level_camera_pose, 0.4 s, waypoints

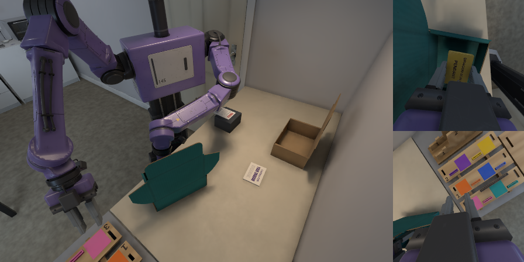R -304 484 190, 23 88 -42, -88 0 -47, 30. L -170 609 428, -15 99 -8, -47 0 88, 55. Base. Camera 725, -4 68 74, 100 6 0
R424621298523588458412500453030 L457652357485599492453500588055 B500500500

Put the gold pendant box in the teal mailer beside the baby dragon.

R424621298522588458412500453030 L458675356484598491452500588052
